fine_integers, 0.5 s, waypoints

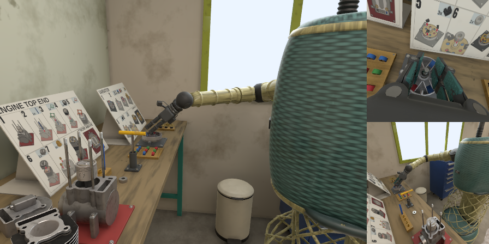R 797 -288 85, 73 18 -66, 23 -97 -1, 30. Base. Camera 164 753 422, 39 -89 -24, -92 -40 2
79677,-28802,8453,-27563,-3152,-12406,3004,0,0,0

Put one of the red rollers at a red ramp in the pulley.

78873,-26970,12453,-26558,-5774,-11856,2404,0,0,-10
